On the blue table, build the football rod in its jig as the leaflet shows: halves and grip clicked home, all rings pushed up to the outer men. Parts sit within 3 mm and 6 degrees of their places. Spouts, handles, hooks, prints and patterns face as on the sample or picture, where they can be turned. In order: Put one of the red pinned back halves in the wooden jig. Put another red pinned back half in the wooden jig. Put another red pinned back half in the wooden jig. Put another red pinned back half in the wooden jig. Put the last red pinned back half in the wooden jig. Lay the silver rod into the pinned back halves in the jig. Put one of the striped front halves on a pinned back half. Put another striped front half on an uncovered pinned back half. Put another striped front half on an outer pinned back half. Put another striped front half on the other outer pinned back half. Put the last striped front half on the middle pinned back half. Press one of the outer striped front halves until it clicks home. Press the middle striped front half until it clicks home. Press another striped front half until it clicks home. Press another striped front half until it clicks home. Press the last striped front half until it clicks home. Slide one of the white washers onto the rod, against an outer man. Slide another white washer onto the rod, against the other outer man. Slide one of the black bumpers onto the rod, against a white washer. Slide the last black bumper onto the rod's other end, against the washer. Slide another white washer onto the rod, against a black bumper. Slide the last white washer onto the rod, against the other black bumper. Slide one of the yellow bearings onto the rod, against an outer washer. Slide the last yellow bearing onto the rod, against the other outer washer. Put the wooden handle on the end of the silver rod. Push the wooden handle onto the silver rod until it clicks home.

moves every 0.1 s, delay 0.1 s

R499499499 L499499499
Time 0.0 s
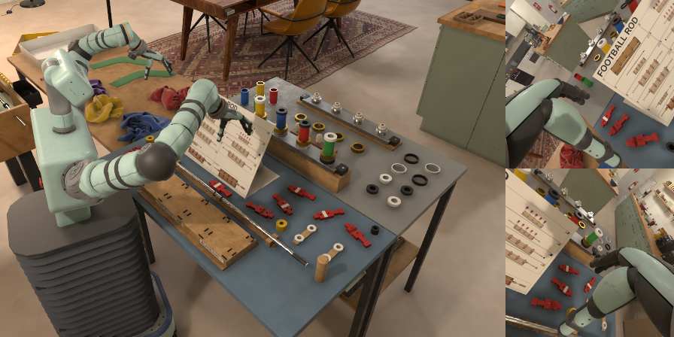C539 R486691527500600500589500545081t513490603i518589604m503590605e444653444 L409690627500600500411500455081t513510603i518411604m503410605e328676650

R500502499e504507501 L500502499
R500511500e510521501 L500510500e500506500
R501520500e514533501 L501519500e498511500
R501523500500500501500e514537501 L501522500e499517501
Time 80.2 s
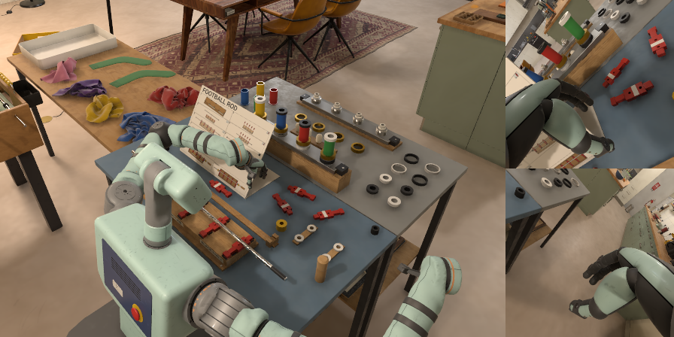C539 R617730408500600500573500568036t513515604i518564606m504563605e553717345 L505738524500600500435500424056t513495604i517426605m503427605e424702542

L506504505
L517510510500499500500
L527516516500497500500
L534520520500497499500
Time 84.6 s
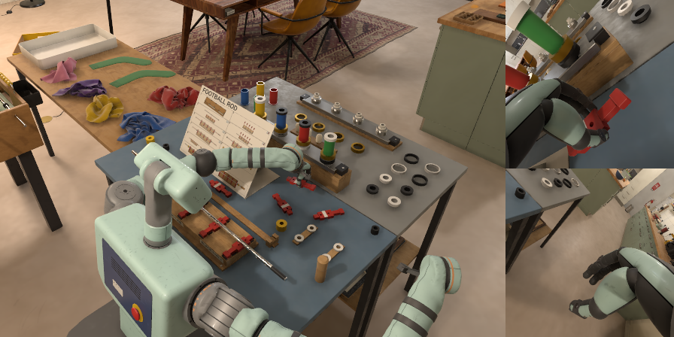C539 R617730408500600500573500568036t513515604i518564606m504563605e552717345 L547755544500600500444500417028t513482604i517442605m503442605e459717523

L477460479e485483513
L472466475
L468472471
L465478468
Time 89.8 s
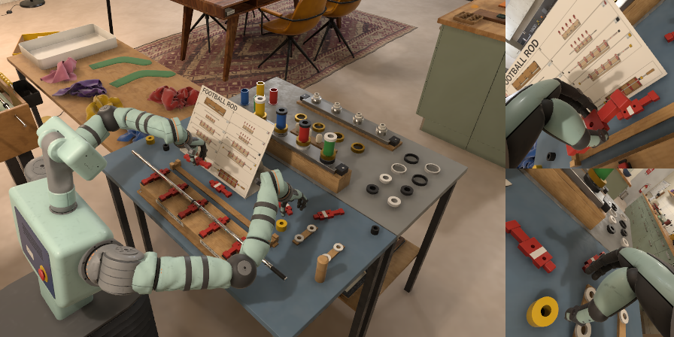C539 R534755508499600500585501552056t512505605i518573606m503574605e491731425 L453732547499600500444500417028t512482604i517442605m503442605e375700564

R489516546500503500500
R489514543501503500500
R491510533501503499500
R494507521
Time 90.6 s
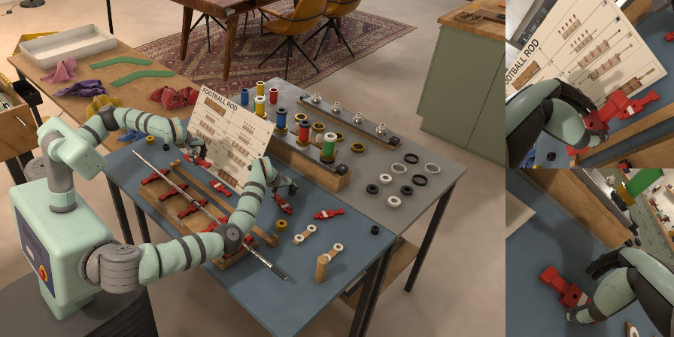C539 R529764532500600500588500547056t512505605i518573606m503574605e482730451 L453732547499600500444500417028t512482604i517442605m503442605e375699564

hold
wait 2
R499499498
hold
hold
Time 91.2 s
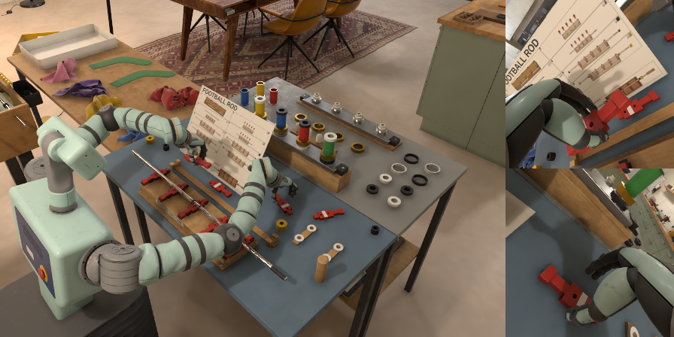C539 R529764532500600500588500547056t512505605i518573606m503574605e482730451 L453733547499600500444500417028t512482604i517442605m503442605e375699564

hold
R498505499500501500500t500505500i500497500m500495500
R497512500
R498514500t500505500i500497500m500495500
R498513499t500504500i500496500m500495500
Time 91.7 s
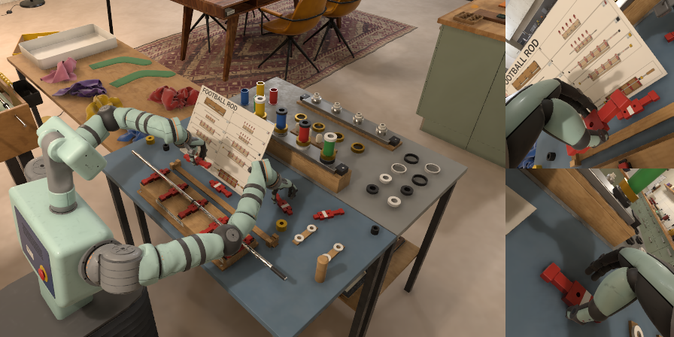C539 R529767532500600500589500546050t513508605i518571606m503570605e481731451 L453732547499600500444500417028t512482604i517442605m503442605e375699564

R498508499t500504500i500496500m500495500
R498502499t500504500i500496500m500495500
Rt500504500i500495500m500495500
Rt500504500i500494500m500495500
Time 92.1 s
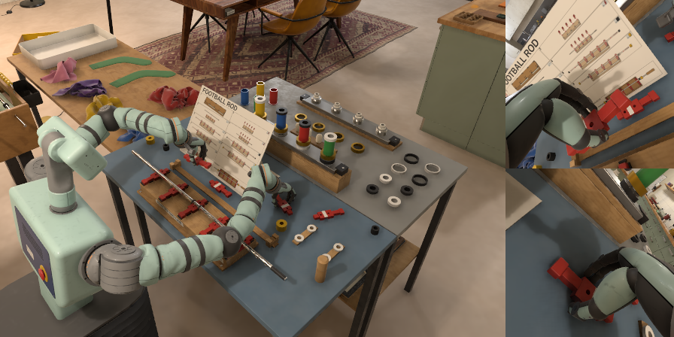C539 R529771532500600500589500546041t513512605i518567606m504565605e480733451 L453733547499600500444500417028t512482604i517442605m503442605e375699564

Rt500504500i500494500m500495500
Rt500504500i500494500m500495500
Rt500504500i500493500m500495500
Rt500499500i500493500m499500500
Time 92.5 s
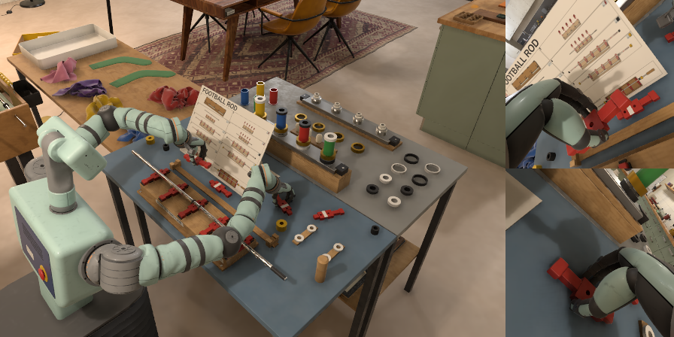C539 R529771532500600500589500546031t513516605i518560606m504559605e480733451 L453732547499600500444500417028t512482604i517442605m503442605e375699564

Rt500502499i500497499m500499499
Rt500508498i499496498m500498499
R499497498t501514498i499495498m500497499 Lt502489498
R498488498t501513498i499494498m500497499 L497500498500504500500
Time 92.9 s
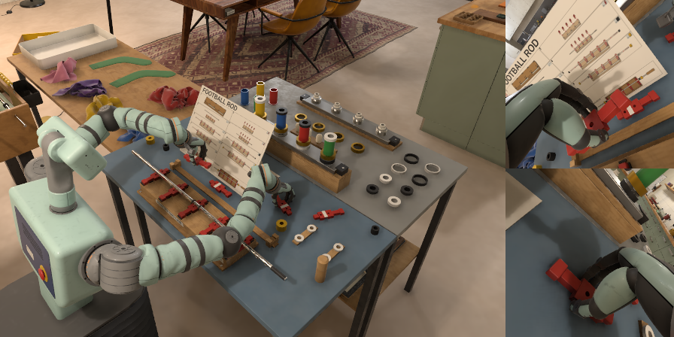C539 R529771532500600500589500546029t512516604i518557606m503558605e480733451 L453733547499600500444500417028t512482604i517442605m503442605e375699564

R496476497500498500500i500493498m500496499 L494502497500508500500
R490465494500493500500 L491504497500512500500
R484459490500489500500 L490507496500516500500
R479465487500485500500 L490507496500517500500
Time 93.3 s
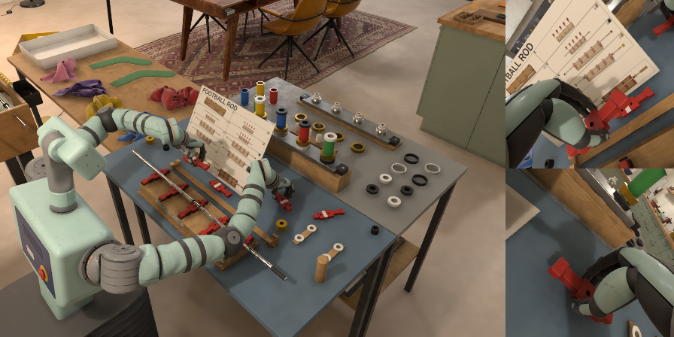C539 R527762531500600500586500551028t513518604i518557605m503558605e483731449 L451734546499600500435500424028t514482604i517442605m503442605e372703566

R477474485500483500500e510498480 L490507496500518500500
R478482485500482501500 L491507496500518500500
R478487486500481501500 L491507496499518500500
R478491486500481501500 L491507496499518500500t499489498
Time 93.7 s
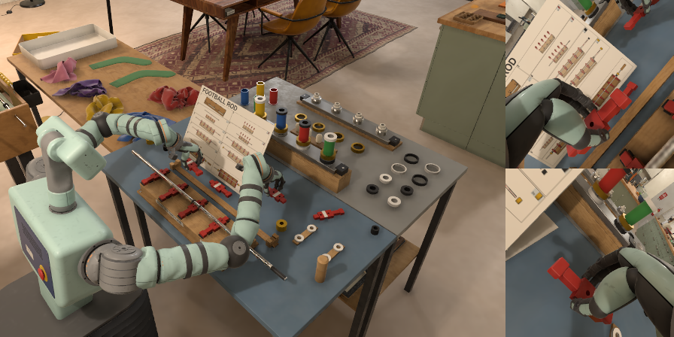C539 R518751525501600500572499570028t513517604i518557605m503558605e487731439 L447738545499600501417500445028t514482604i517442605m503442605e365710569

R478493486499481501500 L491506496500518500500
R479495487499481501500 L490507496500519500500
R479496487500482501500 L490507496500518500500
R479497487500482500500 L491506496500518500500e489519501
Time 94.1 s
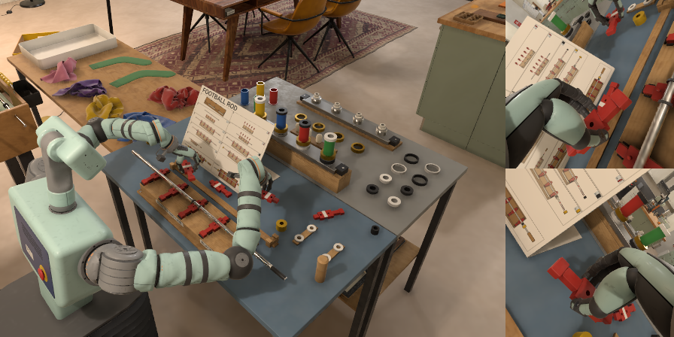C539 R509748520500600500549500587028t513517604i518557605m503558605e489733432 L443741543500600500405500470028t513482604i517442605m503442605e358717571

R479498487500481500500 L491506496499518500500
R480499487500481501500 L491507496500518500500
R480498488500481501500 L491506496500518500500
R480499487500481501500 L491506496500519500500
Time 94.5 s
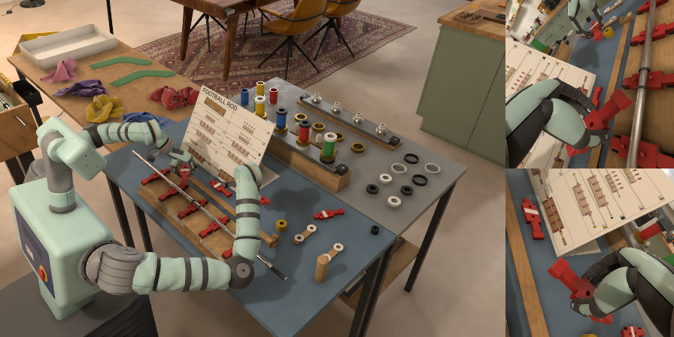C539 R500748514501600500523500597028t513517604i518557605m503558605e490735425 L439745542500600500400500497028t513482604i517442605m503442605e352724571

R479499487500482501500 L491506496500519500500
R480499487500482501500 L491507497500518500500
R480499487499482500500 L491507497500518500500
R480499488499482500500 L491506496500518500500
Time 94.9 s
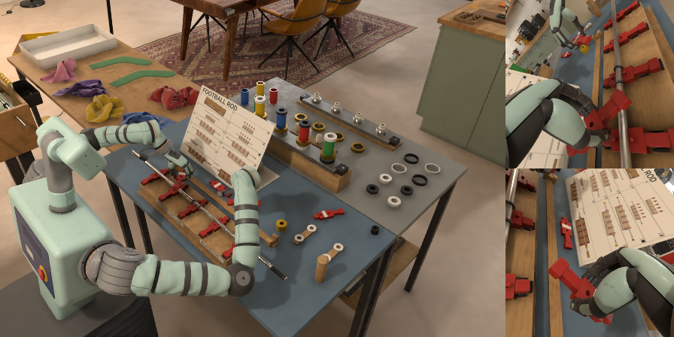C539 R492748509500600501495499600028t513517604i518557605m503558605e490737421 L436748541500600500403500526028t513482604i517442605m503442605e349729571

R480499488500483501500 L491507495500518500500
R481500488500483501500 L490507496500518501500
R482501488500484501500e498506499 L490507496500518501500e501511497
R482501488500485501500e497506499 L491507496500518500500
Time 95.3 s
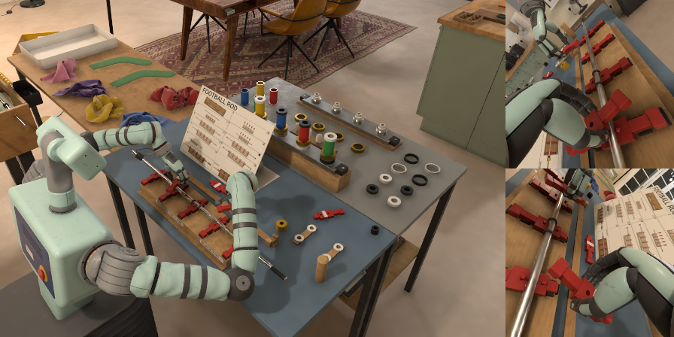C539 R483748504501600500469500595028t513517604i518557605m503558605e490738418 L432752539500600500414500551028t513482604i517442605m503442605e347732570

R482502488500485500500e498505499 L491506496500516500500
R482503489499485500500 L492504496500512500500
R482504489499486500500 L494503497500509500500
R483505490500487500500 L497501499
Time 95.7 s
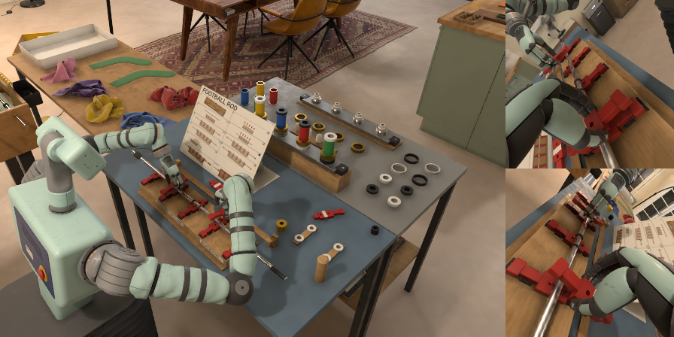C539 R475750499500600500448500585028t513517604i518557605m503558605e490740417 L428755538500600500429500570028t513482604i517442605m503442605e346736569

R484508490500488500500
R488511492500491501500
R491512494500494501500
R495508496500497500500
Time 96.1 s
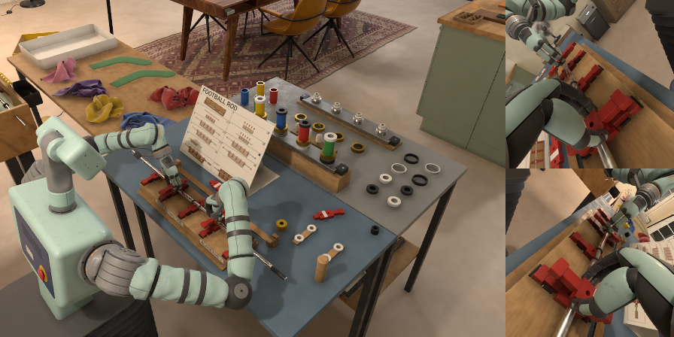C539 R469754495500600500434500575028t513517604i518557605m503558605e489743415 L428756537500600500431500573028t513482604i517442605m503442605e346736569

hold
hold
R499498500
hold
hold
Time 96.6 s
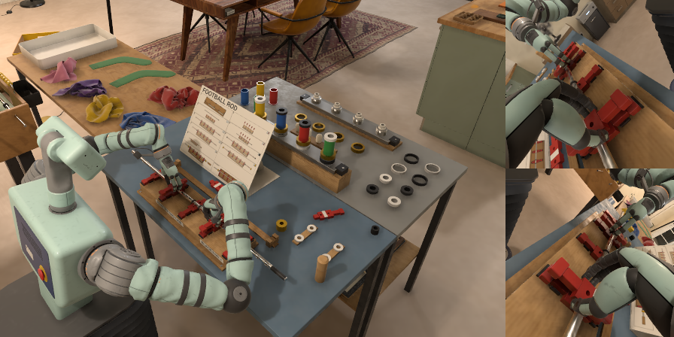C539 R468756495500600500432500573028t513517604i518557605m503558605e488744414 L428756538500600500431500573028t513482604i517442605m503442605e346736569

R499499499501499498500 L498499499501501500500
R498500498502499497500 L497500499501502499500
R498500499502500498500 L498501499501501499500
R499501499 L499501499
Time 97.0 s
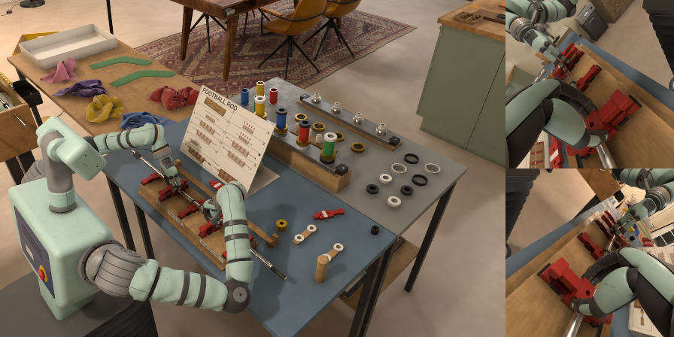C539 R468757494503600502431500573028t513517604i518557605m503558605e488745414 L427756538501600501433500574028t513482604i517442605m503442605e346736569

R500502499 L499501499
R500502499 L499502499
R499502499 L499502499
R499501499 L499502499
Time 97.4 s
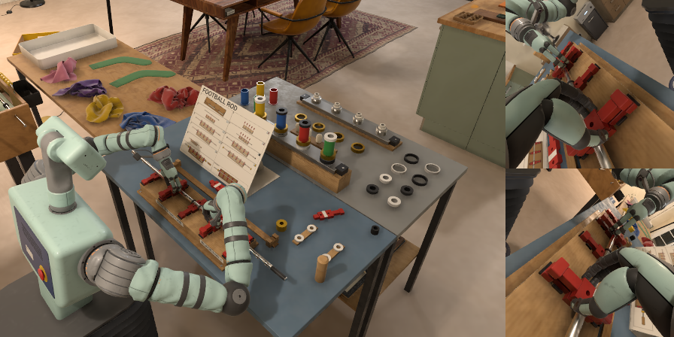C539 R468758494503600503431500573028t513517604i518557605m503558605e487746413 L427758537501600501432500574028t513482604i517442605m503442605e346737569

R499500500
hold
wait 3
L500499499
R500499500
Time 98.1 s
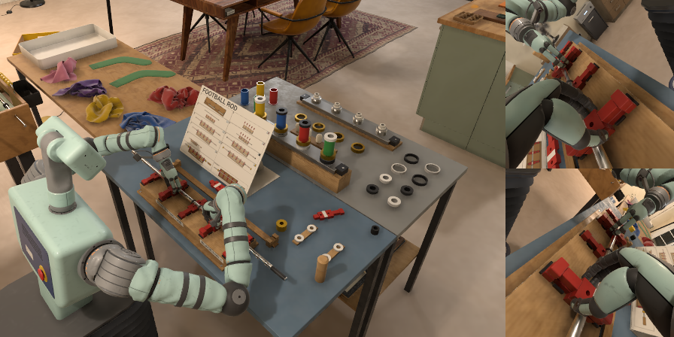C539 R468758495503600503431500573028t513517604i518557605m503558605e487747413 L427758537501600501432500574028t512482604i517442605m503442605e345738569

hold
hold
R499499499t501510498i500494499 Lt500490498i500505499
Rt500505499i500497499m500498499 Lt500496499i500502499m500502499
Rt500499500i500501500m500501500 Lt500501500i500499500m500499500
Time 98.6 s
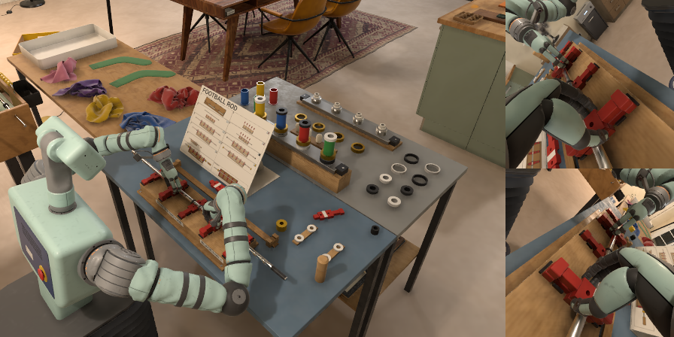C539 R468759495503600503431500573028t513517604i518557605m503558605e487747414 L427758537501600501432500574028t512482604i517442605m503442605e346738569

Rt500499500 Lt500501500
Rt500498500i500502500m500502500 Lt500501500i500498500m500498500
Rt500498500i500502500m500503500 Lt500502500i500498500m500498500
Rt500496500i500504500m500504500 Lt500504500i500496500m500496500
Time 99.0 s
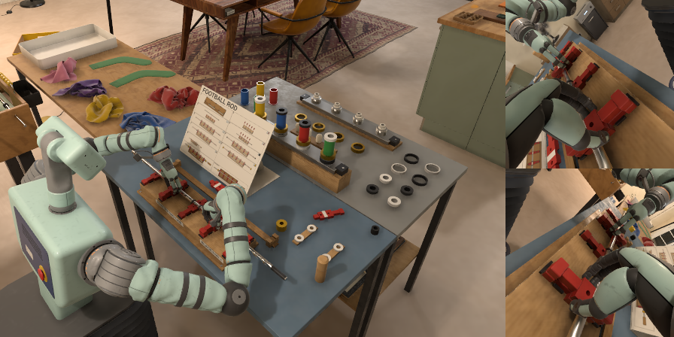C539 R468759495503600503431500573032t513515604i518560605m503560605e487747413 L427758537501600501432500574032t512484604i517440605m503440605e346738569

Rt500495500i500507500m500507500 Lt500505500i500494500m500494500
Rt500497500 Lm500494500
Lt500502500i500496500
hold
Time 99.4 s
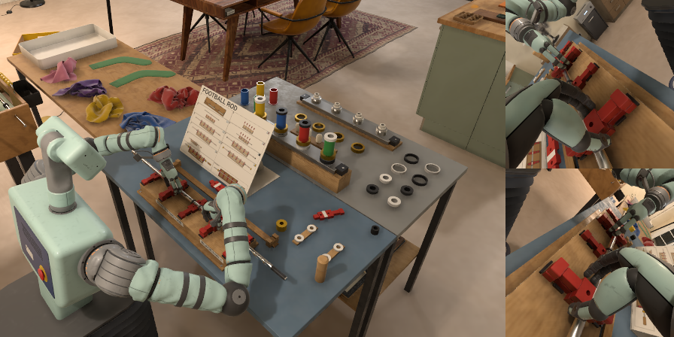C539 R468759495503600503431500573042t512511604i518566605m503566605e487747413 L427759537501600501432500574042t512488604i518434605m503434605e346738569

hold
Lm501500500
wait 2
R500489499t500497500i500504500m500504500e501497504 L499487500t500503500i500496500m500496500
R502479499t500494500i500507500m500507500 L498474503500498500500t500506500i500493500m500493500
R508470499500502500500 L495465513500494500500i500494500
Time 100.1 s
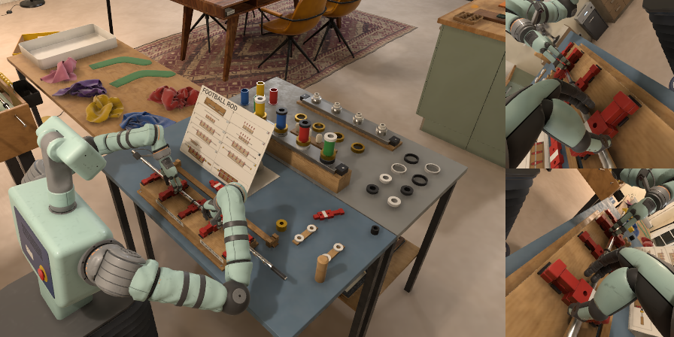C539 R468756495503600503431500573046t512510604i518568605m503569605e487746414 L427755538501600501432500573046t512490604i518431605m504431605e346736569

R516465499500504500500 L491461524500490500500
R527467499500505500500 L488466533500485500500m500499500
R535473498500507500500 L486476539500482500500
R541480498500508500500 L486485542500481500500
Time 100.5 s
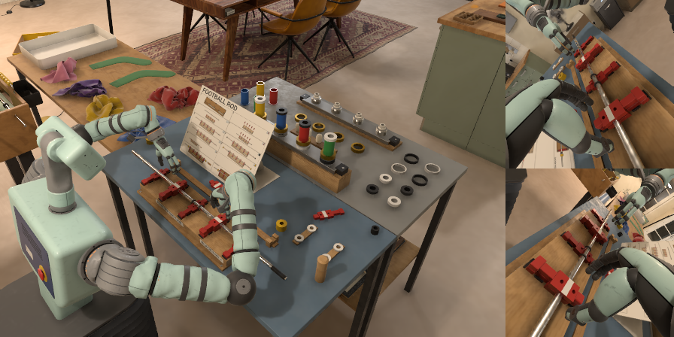C539 R478742494503600502436500577055t512505604i518573605m503574605e491735414 L423741549501600501420500560056t512495604i518426605m504426605e341725572

R544487497500509500500e503490502 L486492541500481500500
R542493497500509500500e501495503 L487495540500481500500
R539497497500508500500 L486497540500481500500e483498498
R530498498500506500500 L486498540501481500500
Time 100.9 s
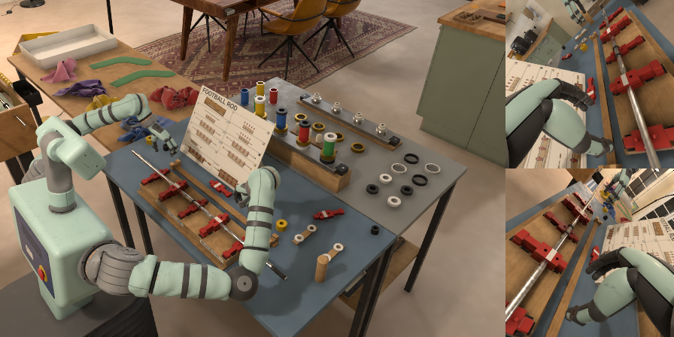C539 R496738493502600502447499585056t512505604i518573605m503574605e493730414 L418737568500600501406500534056t512495604i518426605m504426605e330720572

R519499499499504500500 L486499539501481500500
R509499499 L486499539500481500500
L486499540500481500500
L486499540501481500500
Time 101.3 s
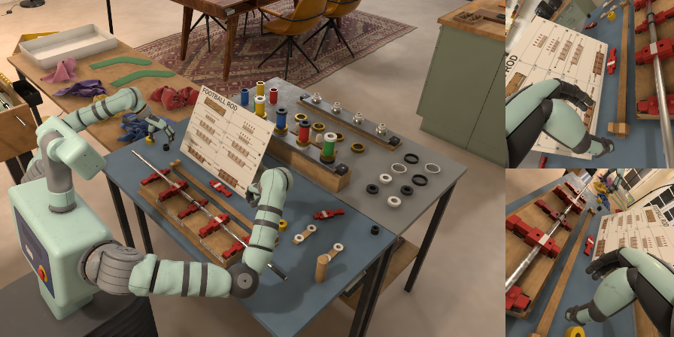C539 R504738493501600501451500587056t512505604i518573605m503574605e493728415 L412738586500600500400500506056t512495604i518426605m504426605e323718571

L487498539501481500500
L486498540500481500500
R500499499 L486498540500482500500
L487499539501482500500
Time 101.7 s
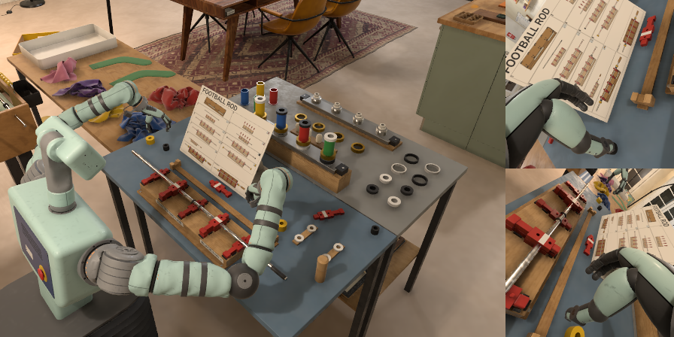C539 R504738493501600501451500587056t512505604i518573605m503574605e493728415 L406738604500600500403500477056t512495604i518426605m504426605e320716571

L488499537501483500500
L490499529501487500500
L493498519501491500500
L497498508501495500500
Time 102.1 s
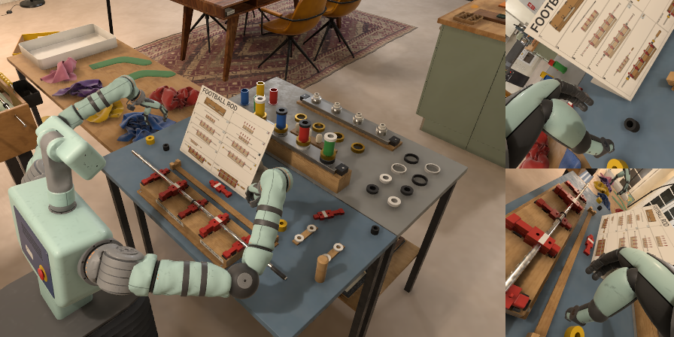C539 R504738493501600501451500587056t512505604i518573605m503574605e493728415 L401738619500600500410500456056t512495604i518426605m504426605e321715571

hold
L500498499
hold
B501500500
B507500500
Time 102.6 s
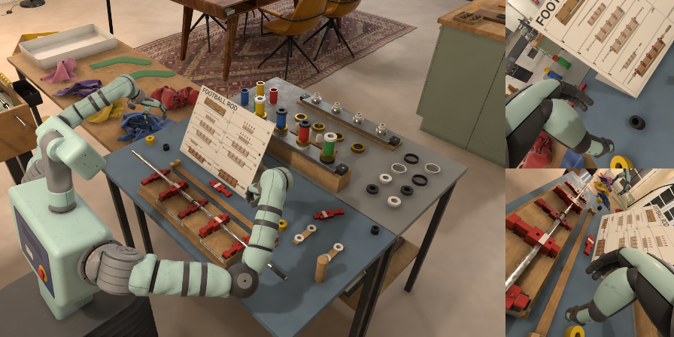C539 R504738493501600501451500587056t512505604i518573605m503574605e493728415 L401738621500600501412501453056t512495604i518426605m504426605e322715571

B519499500
B533498500
R504502503500500500500 L505502502499500501500 B543498500
B550498499
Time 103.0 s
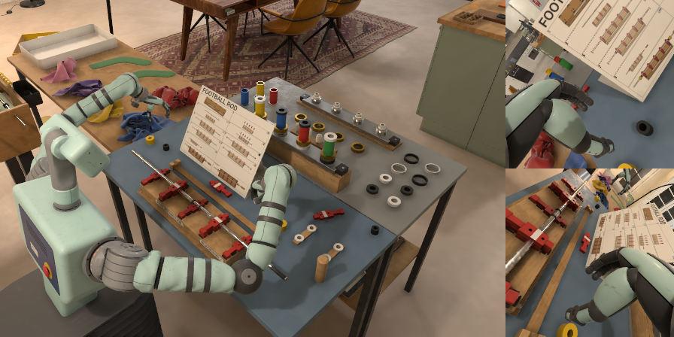C539 R509737497502600501451500587056t512505604i518573605m503574605e499728420 L406737625501600501411501454056t512495604i518426605m504426605e328715577

L501500501 B553498499
R498497497 B551498500
B544498500
B535498499
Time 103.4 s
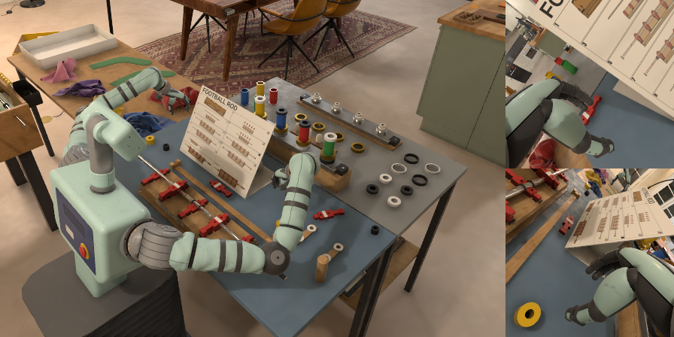C539 R528738513502600501451500587056t512505604i518573605m503574605e516729434 L425738641500600500411500454056t512495604i518426605m504426605e345715591

B523499499
B510500500
hold
hold
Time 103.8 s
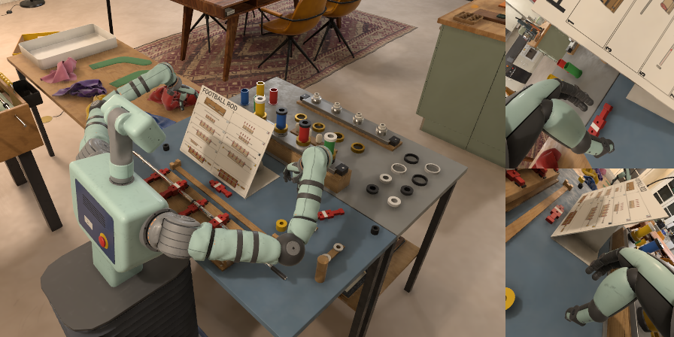C539 R536738520502600501451500587056t512505604i518573605m503574605e524728440 L434738648500600500411500454056t512495604i518426605m504426605e353715598

hold
hold
hold
hold
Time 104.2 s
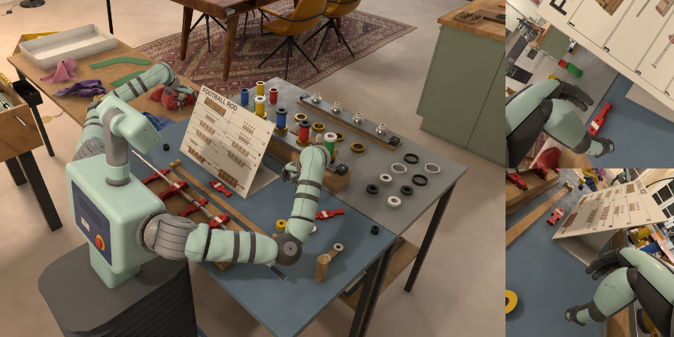C539 R535738519502600501451500587056t512505604i518573605m503574605e524729441 L432738647500600500411500454056t512495604i518426605m504426605e353715598

hold
hold
hold
R509505499500502500500 L504501508500497500500
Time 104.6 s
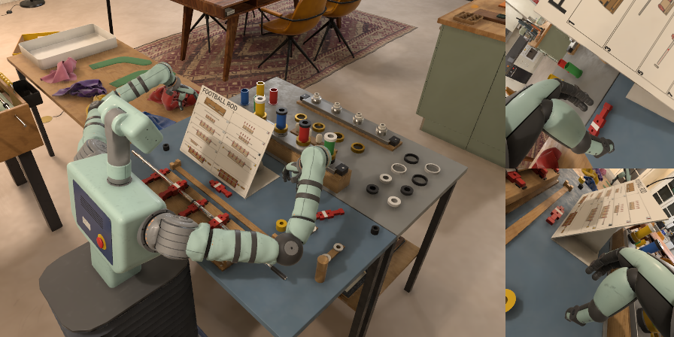C539 R535738519502600501451500587056t512505604i518573605m503574605e524728441 L432738647500600500411500454056t512495604i518426605m504426605e353715598

R519513499500504500500 L508505519500494500500
R530521498500506501500 L512509529500492500500
R537526497500507501500 L515511536501490500500
R541529497500508500500 L517514537501488500500
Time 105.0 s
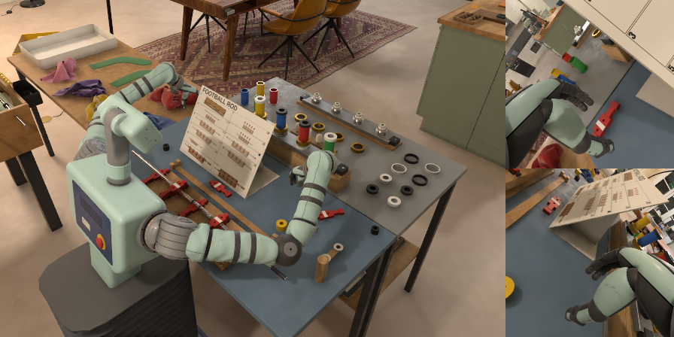C539 R543743519501600501456500590056t512505604i518573605m503574605e524731442 L436740656500600499415500447056t512495604i518426605m504426605e361717599

R542529497500509500500 L517518534501487500500
R540528497500508500500 L514523526501489500500
R537526498499508499500 L512526518501491500500
R528520498499506499500 L508527507502492500500
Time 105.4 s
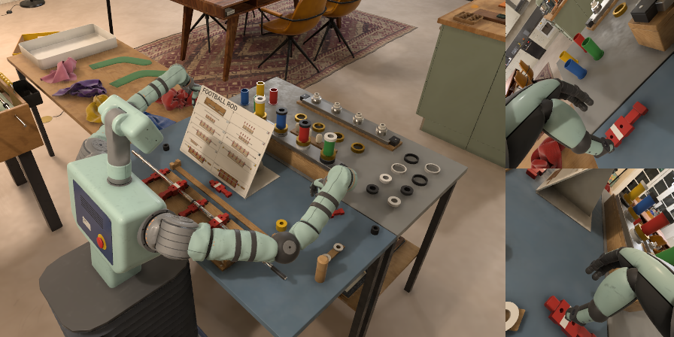C539 R561757518499600501467499594056t512505604i518573605m503574605e523733447 L443749670500600499425499434056t512495604i518426605m504426605e380717599

R519512498500504499500 L505527497502495500500
R508504499 L501523492501497500500
R501499499 L499516490
L499508493
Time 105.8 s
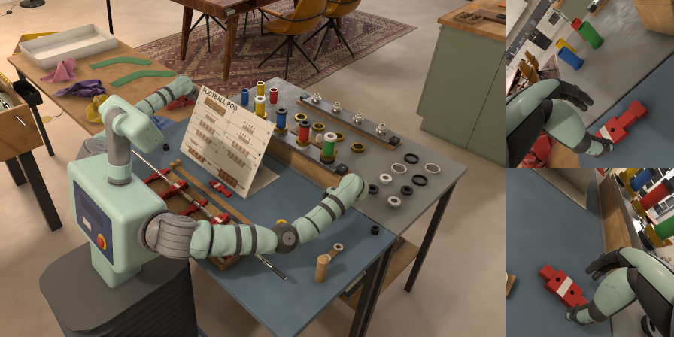C539 R570764518499600500473500596056t512505604i518573605m503574605e522731453 L446761671500600500431500428056t512495604i518426605m504426605e383723598

hold
hold
R499499499
L499498498
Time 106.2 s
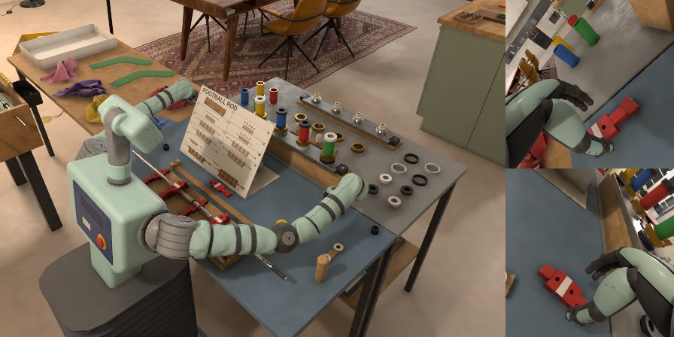C539 R571764518500600500473500596056t512505604i518573605m503574605e522731453 L446764670500600500431500427056t512495604i518426605m504426605e381724598

hold
R498498498
hold
R498498498
L499498498
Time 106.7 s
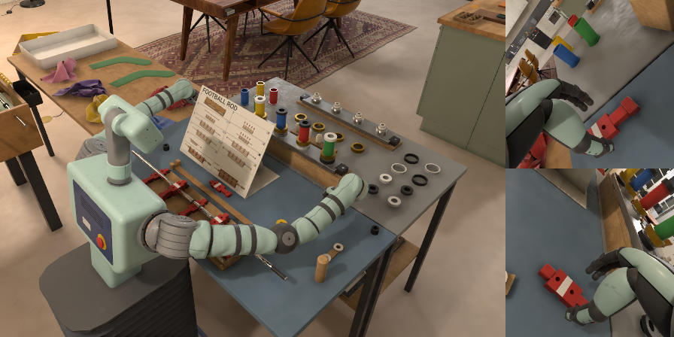C539 R570764518500600500473500596056t512505604i518573605m503574605e522731453 L446764670500600500431500427056t512495604i518426605m504426605e381724598

hold
hold
R499506500t500506500i500495500m500495500 L499506499t500494500i500506500m500505500
R499513500500501500500 L500513500
R499515500i500495500m500495500 L500515499500501500500m500505500
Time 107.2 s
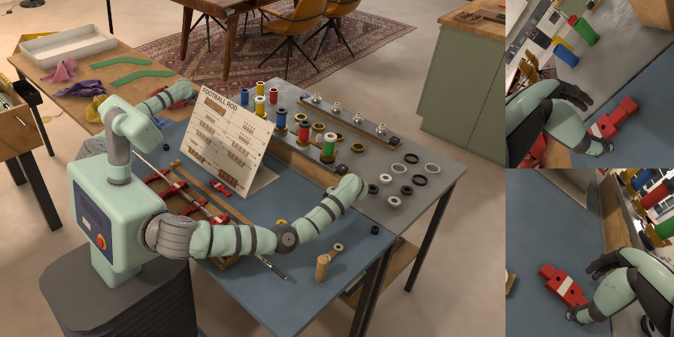C539 R570765518500600500473500596054t512506604i518573605m503573605e522732453 L446765670500600500431500427054t512494604i518427605m504427605e381725598

R499514499t500505500i500495500m500495500 L499513498t500495500i500505500m500505500
R498508499t500504500i500495500m500495500 L499508498i500505500m500505500
R498502499t500504500i500495500m500495500 L499502498t500496500i500505500m500505500
Rt500504500i500495500m500495500 L499499498t500496500i500505500m500505500
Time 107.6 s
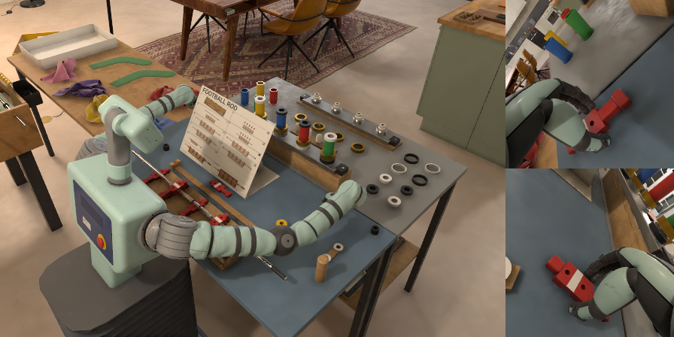C539 R571771518500600500474500597041t513513604i518566605m503566605e521734453 L446771670500600500431500428041t512488604i518435605m504434605e382728597

Rt500504500i500495500m500495500 Lt500496500i500505500m500504500
Rt500504500i500495500m500495500 Lt500496500i500505500m500504500
Rt500504500i500495500m500495500 Lt500496500i500505500m500504500
Rt500499500i500495500m500495500 Lt500499500i501500500m500504500
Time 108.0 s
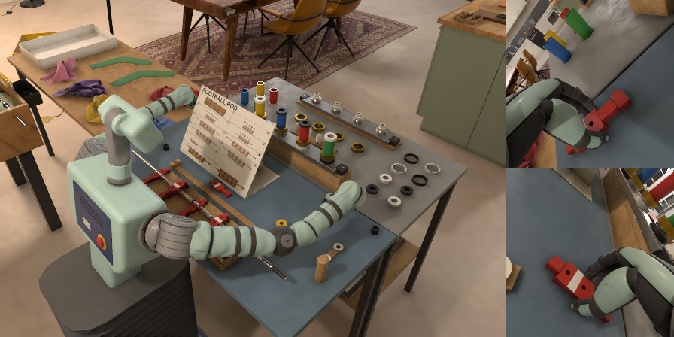C539 R571771518500600500474500597031t513517605i518560605m503560605e521734453 L446771670500600500431500428031t512484604i518440605m504439605e383728597

Rt500502500i500499500m501500500 Lt500501500i500499500m500504500
Rt501508498i499497499m500500499 Lt501497500i500502500m499500500
Rt501513497i499496498m500499499 Lt501491499i500506499m500500499
Ri499494498 Lt501487497i500508498m500501499
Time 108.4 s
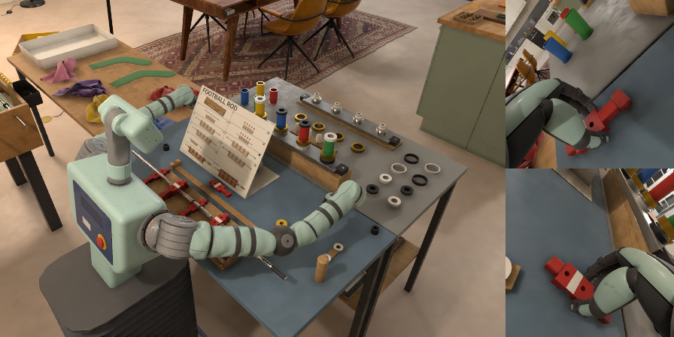C539 R571771518500600500474500597030t513517605i518558605m503559605e521734453 L446771670500600500431500428031t512484605i518441605m504442605e383728597

Ri500492498m500496499 Lm500503499
Li499508498m500504499
L498498497
hold
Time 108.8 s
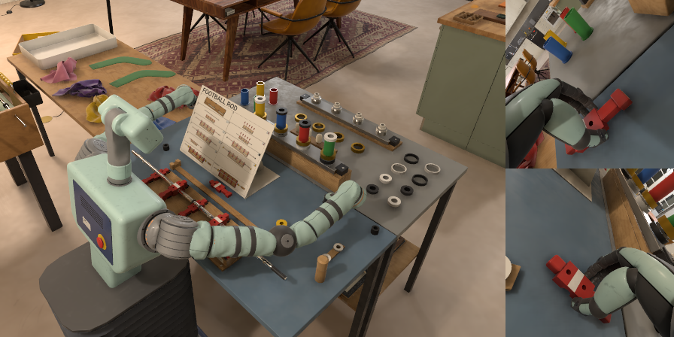C539 R571771518500600500474500597028t513519604i518559605m503559605e521734453 L446771670500600500431500428028t513482604i518442605m503441605e382728597

hold
hold
R499488498 L498487497
R499475498 L495475495500501500500
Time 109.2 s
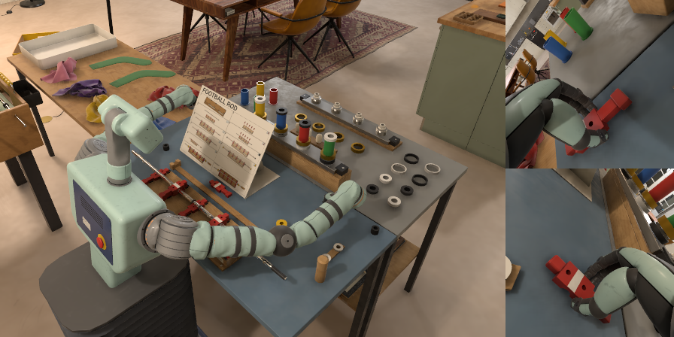C539 R571771518500600500474500597028t513518604i518558605m503559605e521734453 L446771670500600500431500428028t513482604i517442605m503441605e382728597

R498462495500502500500 L483470488500504500500
R498454492500505500500 L470471480500508500500
R498453485500510500500 L460476475500512500500e447492500
R499456479500514500500 L456483472499514500500
